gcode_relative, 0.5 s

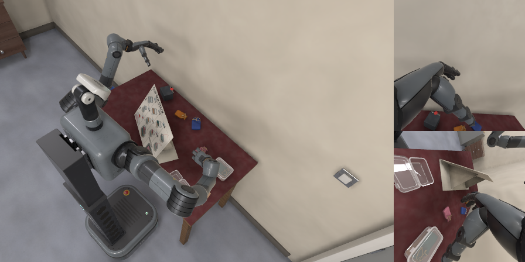R 420 -349 209, 56 -9 -83, -1 99 -11, 96, tips 17 -25 117, 31 119 116, 6 120 117, -19 120 113. L 571 199 507, 25 -75 -62, -97 -19 -16, 96, tips 17 13 122, 29 -106 123, 6 -107 125, -18 -107 121. Base. Camera -212 -679 1476, 48 32 -81, 66 -74 10

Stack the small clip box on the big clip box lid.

T1 G91 G1 X-30.0 Y43.9 Z-15.9 A-0.7 B11.3 C32.3 S96.0
